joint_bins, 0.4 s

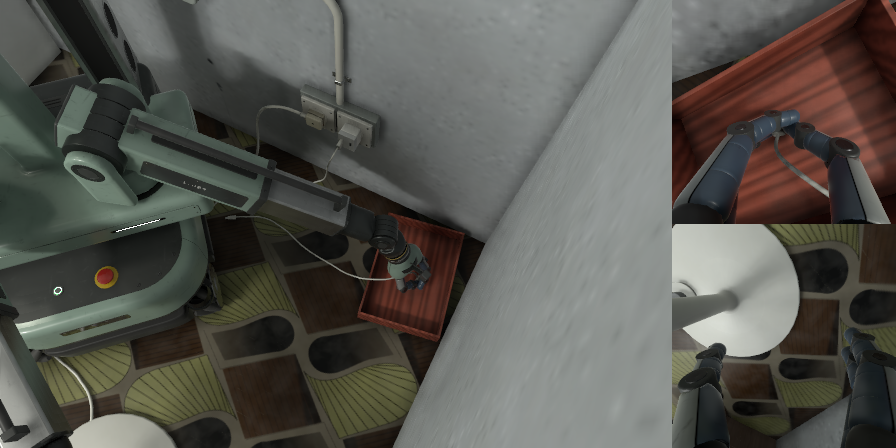R joints -19 83 196 0 -83 -71, 627 31 193, 0 0 -100, 0 100 0, 126, tips 0 -75 146, 12 74 147, -12 74 147. L joints 64 63 151 8 -37 47, 338 710 31, 27 35 -90, 47 -86 -20, 0, tips 0 7 142, 12 8 141, -12 -17 149. Torso joints 5. Camera 679 419 1277, -40 10 -91, 29 96 -2

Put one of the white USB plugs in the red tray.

128 128 128 128 128 128 255 128 128 128 128 128 128 128 128 128 127 128 127 127 129 130 66 128 151 132 128 103 133 128 109 127 128
